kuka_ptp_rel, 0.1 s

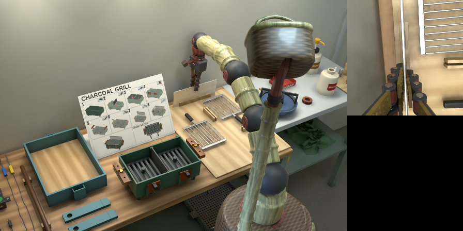R joints 22 47 13 44 0 75 77, 772 -291 940, 0 1 -100, -99 16 0, 4. Torso joints 126. Base. Camera -554 1023 2216, 59 -52 -62, -63 -77 5

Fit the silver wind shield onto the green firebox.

PTP_REL {A1 0.00, A2 -0.16, A3 -0.47, A4 -0.31, A5 0.00, A6 0.93, A7 0.00}
GRIP(0.0)
